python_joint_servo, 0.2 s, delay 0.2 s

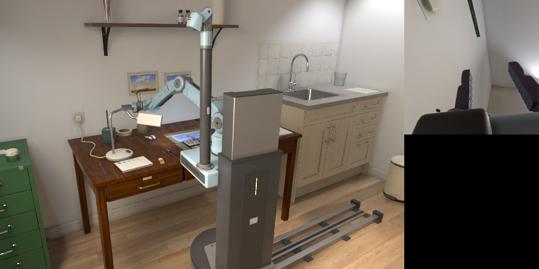R joints -11 65 14 66 83 69 24, 733 383 242, 24 97 1, -97 24 0, 50. Torso joints 510. Base. Camera -1258 807 731, 84 -43 -33, -45 -89 1
arm.servo_j([-0.184, 1.127, 0.250, 1.145, 1.456, 1.212, 0.424])
arm.gripper.move(0.050)
torso.move(0.510)
base.move(0.000, 0.000, 0.000)

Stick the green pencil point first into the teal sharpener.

finish()
